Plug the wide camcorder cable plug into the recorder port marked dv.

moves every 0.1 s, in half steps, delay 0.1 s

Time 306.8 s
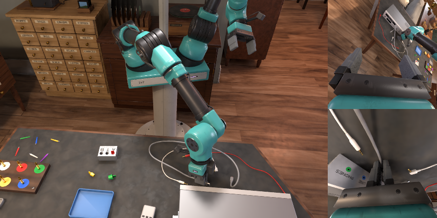C543 R534696367509598481548513587009 L583625475509556417412465467094

R498496500 L494496476500508500497
R500486500500498498500 L486492448500516498492
R502474500498488490500 L480488422500522498500
R502466502496478482500 L473486406498528498495
R500464506496474478500 L471488398496532496500
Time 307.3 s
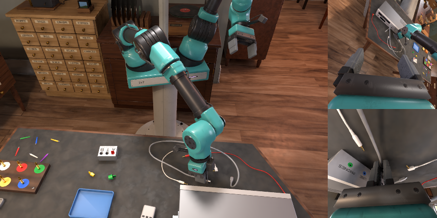C543 R534692367515597481543511590009 L579623462498555417408466479082

R500466512498474478500 L471490400496534496494
R498472514498478482500 L476492418498528498500
R498478512498482486500 L480494436498522498500
R498482512498484488500 L482494442496520498500
R496482516498482488500 L480496438494522498494
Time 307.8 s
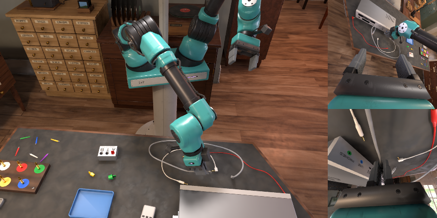C543 R534685370535592483525508596009 L572621439478554419405468504075

R492478524496478486500 L476500420494528496500
R490474528496478484500 L469504408494534496495
R490480524496480486500 L467510408492536496500
R492486520496484490500 L470514412490536494494
R494492514498490494500 L472520416490536494500
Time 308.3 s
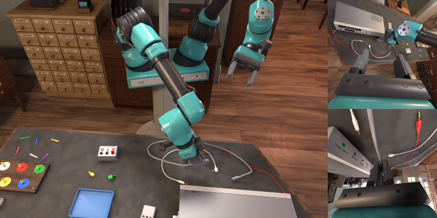C543 R532680377549586487508511599009 L564623417457550425410473534060

R498494508 L472522424490536496494
R500498504500498498500 L472528428490536496500
L474530432490536496494
L476536436488534496500
L476538444488534496495
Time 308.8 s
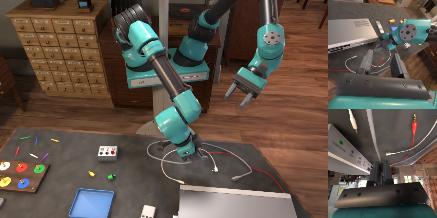C543 R532678378551585488505511599009 L556630396435547440426481565046

L476544448488534496500
L478548454488534498494
L480550460488534498500
L482554464488536498494
L482558470486534498500
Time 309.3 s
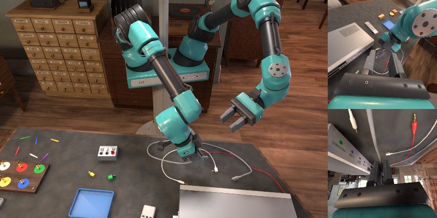C543 R532678378551585488505511599009 L549643384419543459452491587031

L484562474486534500500
L486562480488534500500
L488566486488534500500
L488566492486534500500
L490568498488532500500
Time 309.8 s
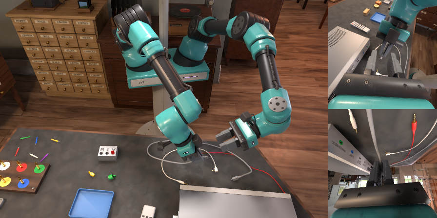C543 R532678378551585488505511599009 L545660378410539483483503598029

L492556502490528502500
L496544502492520502500
L498532502496514502500
L498518502498508500500
L500508502498504500500
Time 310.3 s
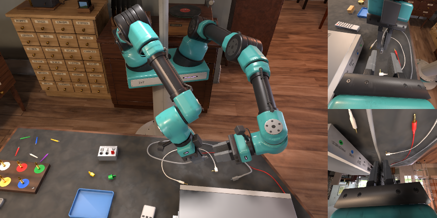C543 R532678378551585488505511599009 L544673378407537499504511599029

hold
L500502500
hold
hold
L490504496500500498497
L482508494498500496500
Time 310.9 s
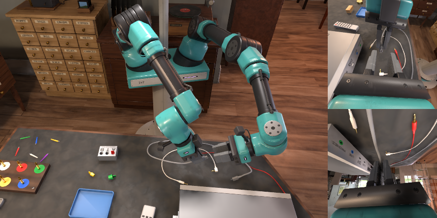C543 R532678378551585488505511599009 L544673379407538500504511599029

L476510496498500498497
L478510496500500498493
L478510498
L482506498500500500497
L488506500
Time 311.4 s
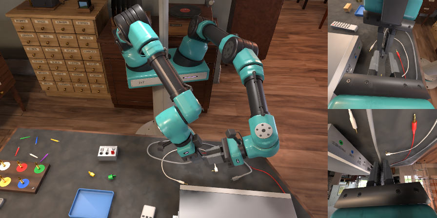C543 R532678378551585488505511599009 L537676378408539500505512599017

L492504500
L496502500
hold
L500500500500500500484
hold
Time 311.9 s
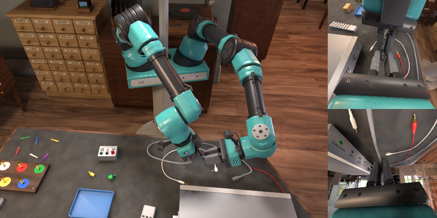C543 R532678378551585488505511599009 L536677378408539500505512599012

hold
hold
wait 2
R500500500502498500500 L500500500500500500510
L500500500500500500505
hold
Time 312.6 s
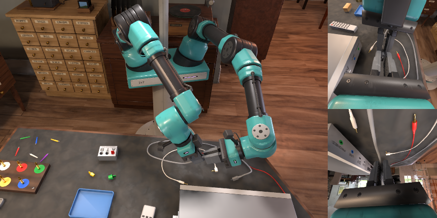C543 R532678378551585488504511599009 L536677378408539500505511599016

hold
hold
hold
hold
L504498500
hold
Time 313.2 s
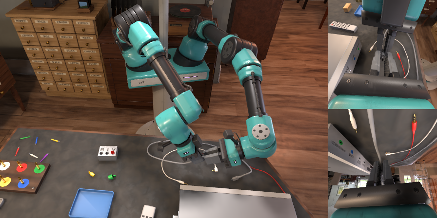C543 R532678378551585489504511599009 L536677378408539500505511599014

hold
L500500500500500500486
hold
hold
hold
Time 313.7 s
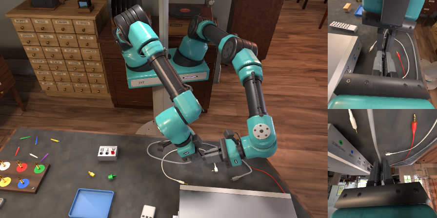C543 R532678378551585489504511599009 L536676378408539500505511599006

hold
hold
R500500500500500500514
hold
hold
hold
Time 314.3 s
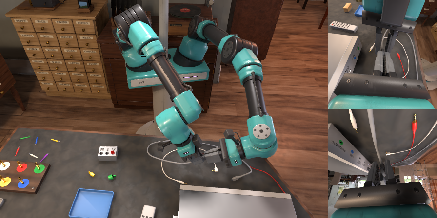C543 R532678378551585488504511599020 L536676378408539500505511599005

R500500502500500500505
hold
R500500500
hold
R498502500500500496500 L500500500512494500500
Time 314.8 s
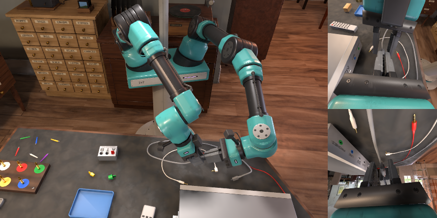C543 R532678378551585488504511599028 L536676378408539500505511599005

R498502500500500490500 L500500500534484502500
R498502500500498482500 L500500500558474502500
R500504500500496474500 L500500500580466502500
R502504498498496468500 L500500500592462501500
R502504498498496468500 L500500500596460501500
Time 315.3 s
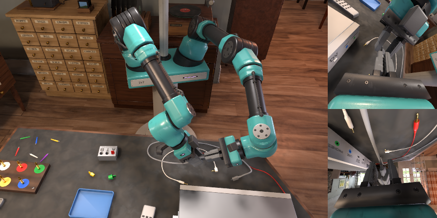C543 R532679378565576489504511599028 L536676378408539500483461591005

R502502498500496472500 L500500498594460501500
R502502500500498478500 L500500498592460501500
R502500500500498484500 L500500500578466502500
R500500500500498492500 L500500500558474502500
R500500498500500496500 L500500500538484500500
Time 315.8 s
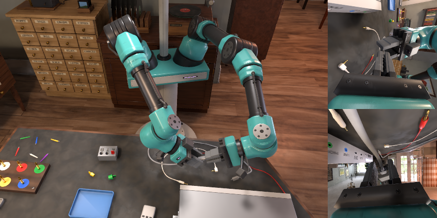C543 R532680378579561490504511599028 L536676377408539500462411525005

R502500500 L500500500516494500500
L500500500
hold
hold
hold
R504500500502508498497
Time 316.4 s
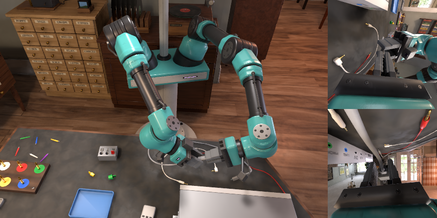C543 R532680378580560490504511599028 L537677378408539500461409513005

R508498500504514494500
R506498500504510496497
R502498500502504498500
hold
hold
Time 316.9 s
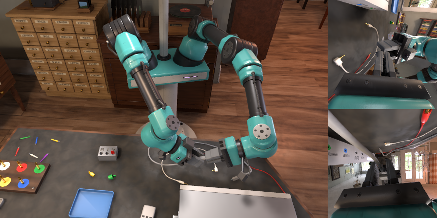C543 R534680378580558486512508599022 L537677378408539500461409513005

R498500500500500500478
hold
hold
R500500500
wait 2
L500500500500500500516
hold
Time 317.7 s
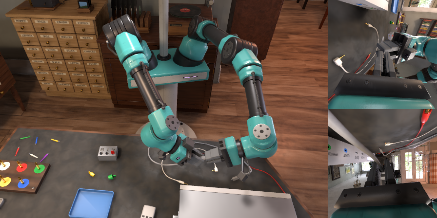C543 R533680378581558485512508599014 L536677378408539500461409513005

hold
hold
L500500500500500500508
hold
hold
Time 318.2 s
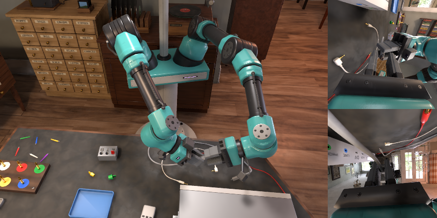C543 R533680378580558485512508599014 L537677378408539500461409513029

hold
L508496500
L522490502
R500502500500504504500 L546480508
R502504498500510510500 L568466518
R504504496502516514500 L580458530
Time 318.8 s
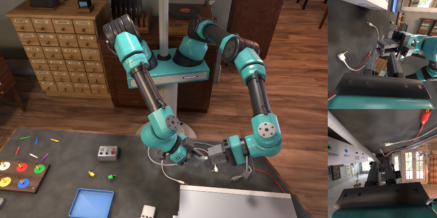C543 R533680378580558485513509599014 L542674378408539500461409513029

R504506492506522520500 L580456542
R504510492508528524500 L574456550
R508510494508530526500 L570456556
R506510494508528524500 L564460558
R506508494508526520500 L558462558
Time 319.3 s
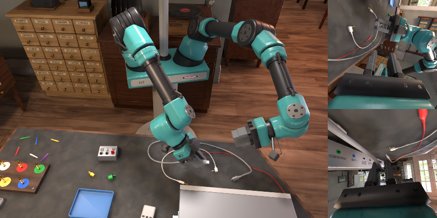C543 R534682376563573473532507595014 L563662389408539500461409513029

R506510494508526518500 L550466554
R508510494508528516500 L540470548
R508512494510528516500 L532476540
R508512494510530514500 L524482530
R510512492510532514500 L518488520
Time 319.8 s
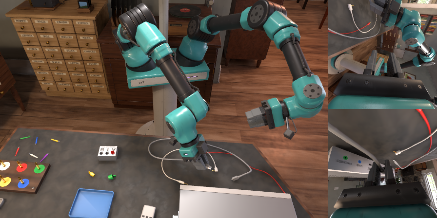C543 R536684375542585467553506584014 L576654403408539500461409513029

R510514492512534512500 L510492510
R510514490512536508500 L504498504
R510514490510536506500
R510512492508538504500
R512512492504538500500
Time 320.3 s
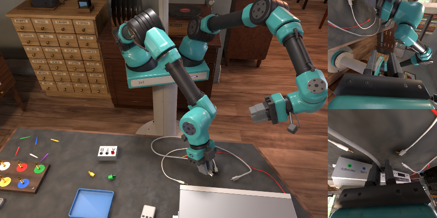C543 R539688372523591466577504564014 L578652406408539500461409513029

R510512490502536498500
R510514488500536498500
R510510488498538496500
R510510490496538496500
R510510488492536496500
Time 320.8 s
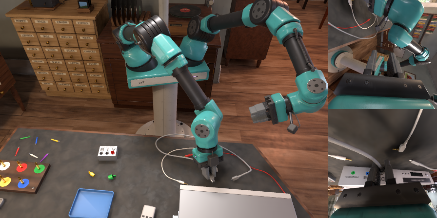C543 R542691369511592462595502533014 L578652406408539500461409513029

R510508486490536496500
R510508486490536496500
R510506488490530496500
R506504490490524498500
R502502488494514500500
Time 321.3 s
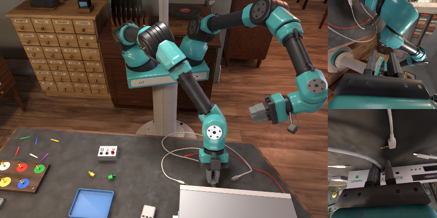C543 R544693366500588452600500500014 L578652406408539500461409513029

R500502486498506500500
R500500490
hold
hold
R500500500
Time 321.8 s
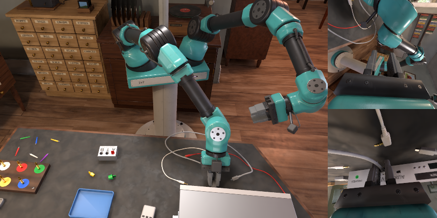C543 R545694363497587450600500493014 L578652406408539500461409513029

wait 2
R500500496500502500500
R500500490
R498500488
R498500490
R500498492
R500500494
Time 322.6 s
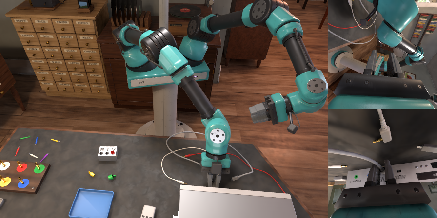C543 R544694361496587450600500493014 L578652406408539500461409513029

R500500496
R500500496
R500502494
R500502492
R500502488
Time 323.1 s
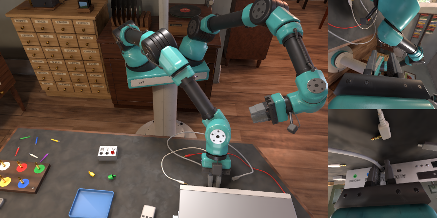C543 R544693360496587450600500492014 L578652406408539500461409513029

hold
R498502486
hold
hold
R500502490
R500502494
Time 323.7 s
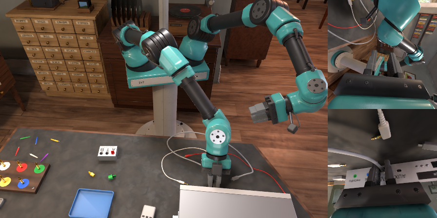C543 R544693360496587451600500493014 L578652406408539500461409513029

R500502498
R498502500
R498502502
hold
R500502500
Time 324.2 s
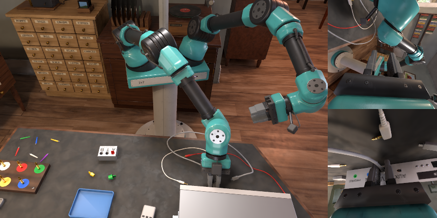C543 R544693360496586450600500493014 L578652406408539500461409513029

R500500496
hold
R500502496
R500502494
R500502492
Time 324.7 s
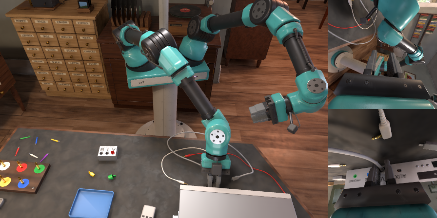C543 R544693360496587450600500492014 L578652406408539500461409513029

hold
R500502492
hold
hold
R500502492
